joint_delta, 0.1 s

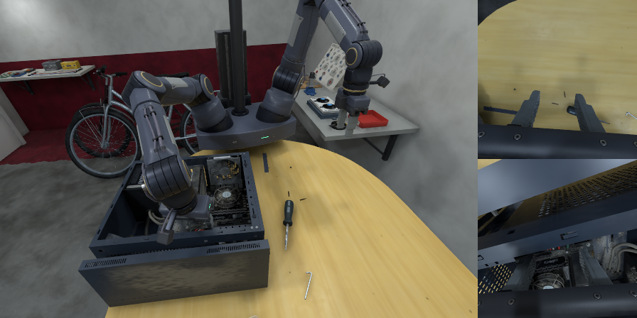R joints 21 64 33 48 -42 90 30, 589 -277 149, -26 12 -96, -37 -93 -2, 63. L joints -38 24 -45 101 -4 59 78, 442 237 272, 0 0 -100, 98 -17 0, 50. Torso joints 534. Base. Camera 1000 -241 633, -80 17 -58, 24 97 -5

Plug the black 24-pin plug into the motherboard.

R503518493495496483495500 B500500500
